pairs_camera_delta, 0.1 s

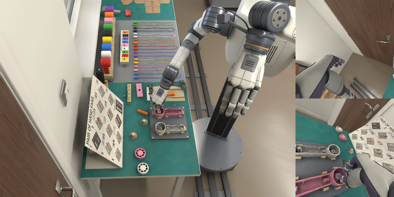R 68 55 1542, -2 60 80, -61 63 -48, 0, tips 15 36 125, 16 58 125, 6 44 74, -9 40 66, -21 39 60. L 228 -9 743, -2 60 80, 41 -72 55, 96, tips 15 12 123, 21 -106 124, 4 -106 125, -13 -107 122, -28 -104 102. Base. Camera 1342, 2 -60 -80

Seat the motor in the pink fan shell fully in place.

R: position x=+0 y=+5 z=+5 grip=+1 thumb thumb_x=+0 thumb_y=+1 thumb_z=+0 index index_x=+0 index_y=+0 index_z=+1 middle middle_x=+0 middle_y=+0 middle_z=+0 ring ring_x=+0 ring_y=+0 ring_z=+0 little little_x=+0 little_y=+0 little_z=+0 | L: position x=+0 y=+0 z=+0 | base forward=+0 left=+0 turn_left=+0.0
